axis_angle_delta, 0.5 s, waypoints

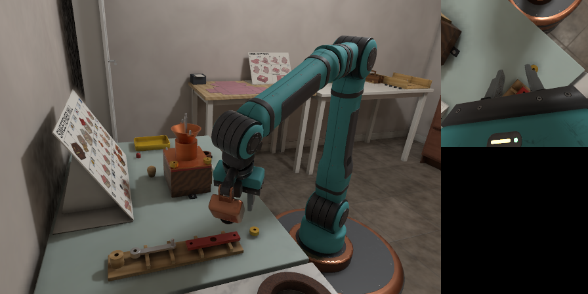R 575 121 77, -25 -22 -94, -65 76 -1, 44. Base. Camera 957 651 506, -47 -79 -39, -87 50 4

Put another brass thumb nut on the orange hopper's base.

position: -2.2 4.2 -3.0; rotation: 0.92 -0.30 -0.26 1.0
base: 0.0 0.0 0.0
